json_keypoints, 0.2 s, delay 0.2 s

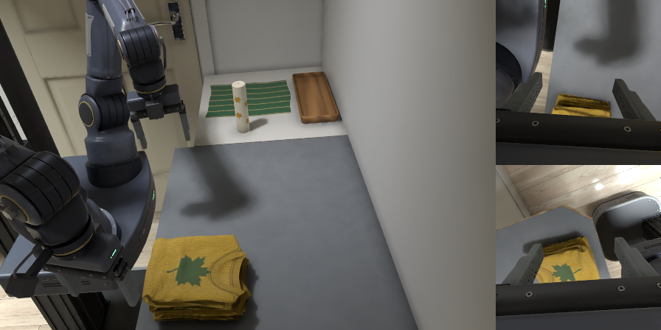R 234 -439 1006, 4 5 -100, -97 26 -2, 90. L 272 -24 1009, 3 -2 -100, 99 14 3, 90. Base. Camera 495 -839 1538, -4 79 -61, 100 -1 -8
{"right": {"points": [229.4, -445.3, 1125.9, 287.1, -453.3, 1007.4, 180.6, -424.9, 1004.9]}, "left": {"points": [267.9, -22.4, 1128.7, 326.5, -16.8, 1010.5, 217.7, -32.1, 1007.0]}, "base": [0.0, 0.0, 0.000]}

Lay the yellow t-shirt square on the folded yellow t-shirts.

{"right": {"points": [226.6, -471.6, 1132.3, 279.9, -488.9, 1012.7, 175.4, -453.6, 1011.9]}, "left": {"points": [272.1, 29.0, 1131.9, 327.4, 38.0, 1012.5, 219.1, 19.2, 1011.4]}, "base": [0.0, 0.1, 0.000]}
